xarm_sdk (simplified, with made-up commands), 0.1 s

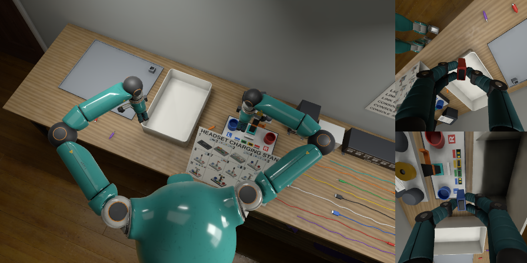R 405 -312 238, -1 -1 -100, -87 49 1, 11, tips 0 -14 145, 12 14 146, -12 15 146. L 477 139 285, 0 -1 -100, 94 35 0, 11, tips 0 15 145, 12 -13 147, -12 -13 147. Base. Camera -165 42 1492, 40 -11 -91, -13 -99 6
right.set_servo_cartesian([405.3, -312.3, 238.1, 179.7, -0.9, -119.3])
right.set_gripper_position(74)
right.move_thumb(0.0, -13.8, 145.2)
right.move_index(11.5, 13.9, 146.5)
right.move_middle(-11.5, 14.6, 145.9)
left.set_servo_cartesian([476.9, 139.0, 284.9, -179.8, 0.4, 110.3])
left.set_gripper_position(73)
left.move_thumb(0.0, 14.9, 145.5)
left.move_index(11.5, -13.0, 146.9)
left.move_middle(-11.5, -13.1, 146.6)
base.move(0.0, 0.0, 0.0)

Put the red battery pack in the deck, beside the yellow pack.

right.set_servo_cartesian([405.3, -313.3, 227.1, 179.7, -0.9, -119.3])
right.set_gripper_position(0)
right.move_thumb(0.0, -1.6, 140.0)
right.move_index(11.5, 3.2, 142.6)
right.move_middle(-11.5, 4.8, 142.1)
left.set_servo_cartesian([476.8, 138.9, 285.1, -179.8, 0.4, 110.3])
left.set_gripper_position(0)
left.move_thumb(0.0, 1.5, 140.0)
left.move_index(11.5, -3.3, 143.3)
left.move_middle(-11.5, -3.7, 143.1)
base.move(0.1, 0.2, 0.0)
